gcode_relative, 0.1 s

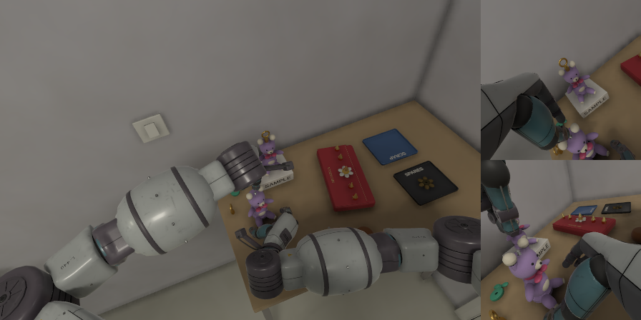R 546 336 47, 54 45 -71, 64 -76 0, 63, tips 21 1 153, 22 115 155, 8 54 93. L 602 371 180, 0 -1 -100, -95 -31 0, 0, tips 22 -43 153, 24 -74 155, 9 -54 93. Base. Camera 128 224 872, 61 22 -76, 15 -98 -16

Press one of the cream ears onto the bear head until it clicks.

T1 G91 G1 X0.0 Y0.0 Z0.0 A0.0 B0.0 C0.0 S63.1
T2 G91 G1 X0.0 Y0.0 Z0.0 A0.0 B0.0 C0.0 S0.0
